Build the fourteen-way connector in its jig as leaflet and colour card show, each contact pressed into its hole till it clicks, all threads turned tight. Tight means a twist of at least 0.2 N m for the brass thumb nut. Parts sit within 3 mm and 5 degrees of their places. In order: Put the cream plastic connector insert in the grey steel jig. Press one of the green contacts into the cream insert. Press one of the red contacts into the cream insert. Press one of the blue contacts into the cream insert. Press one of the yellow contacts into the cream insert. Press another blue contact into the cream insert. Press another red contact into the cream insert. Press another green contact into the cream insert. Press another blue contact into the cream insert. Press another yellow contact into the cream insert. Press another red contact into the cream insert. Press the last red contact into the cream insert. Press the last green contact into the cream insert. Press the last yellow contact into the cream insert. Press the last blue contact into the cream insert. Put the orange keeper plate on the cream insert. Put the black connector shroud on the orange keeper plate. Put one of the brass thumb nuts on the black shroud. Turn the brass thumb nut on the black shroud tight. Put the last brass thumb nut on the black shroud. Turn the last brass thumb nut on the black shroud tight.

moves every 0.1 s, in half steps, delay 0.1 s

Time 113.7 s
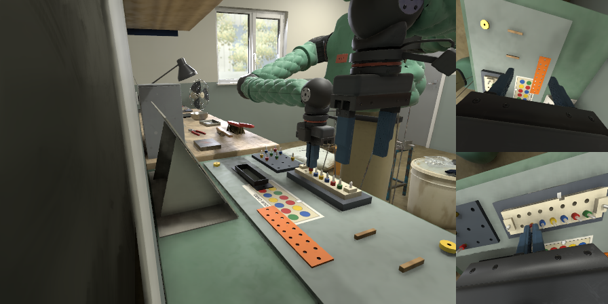C518 R561571419500600500536500407005e526512541 L553536340500600500406500465072e675470377

R503506502
R503506502
R500506503
R500506503
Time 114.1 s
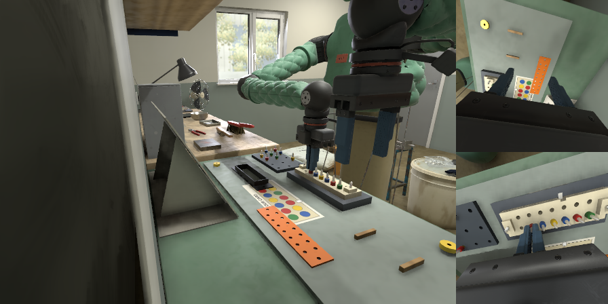C518 R562572419500600500536500407005e526512541 L553536340500600500406500465072e675470377

R500510503
R500516503
hold
R502512504
